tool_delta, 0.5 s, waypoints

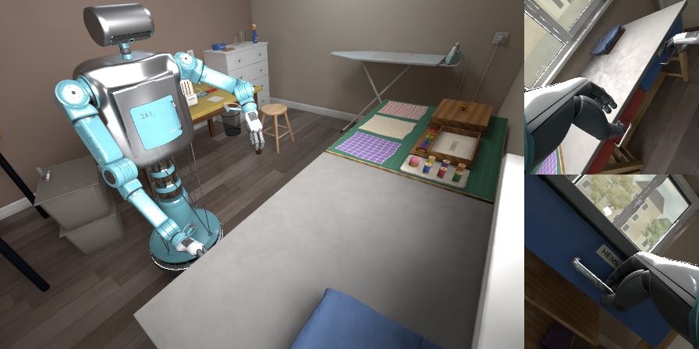R -245 782 539, 51 75 -41, 58 -66 -48, 15, tips 15 30 124, 20 62 124, 4 57 122. L -66 508 936, 0 100 0, -45 0 89, 34, tips 15 -23 124, 21 -71 125, 4 -71 125. Base. Camera 1461, -4 58 81, 100 7 0

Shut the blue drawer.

R501499499500501499517t501494500i501506500m499519504 L500501500500500500501t500500500i500500500m500500500 B500500500
